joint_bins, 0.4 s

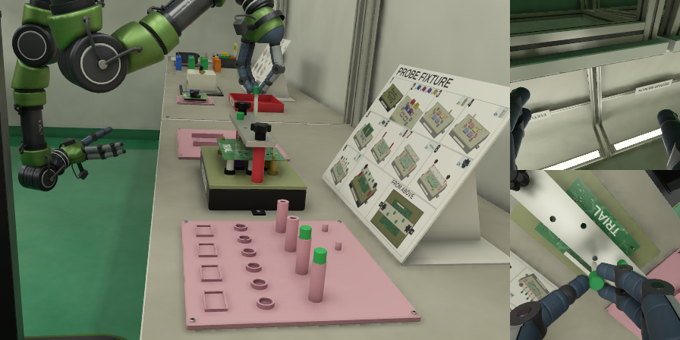R joints -25 10 119 -36 -107 -133, 486 -95 201, -2 2 -100, -77 64 3, 6, tips 0 -13 145, 12 10 147, -12 9 146. L joints -8 -20 22 -113 -108 93, 148 365 -28, 91 27 31, -32 94 13, 126, tips 0 75 145, 12 -74 147, -12 -74 147. Torso joints 709. Base. Camera 312 -1118 325, 17 95 -28, 99 -16 6

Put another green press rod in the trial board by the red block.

129 126 123 130 131 131 0 128 128 128 128 128 128 128 128 128 128 128 128 128 128 128 255 128 128 128 128 128 128 128 128 128 128 128 128 128
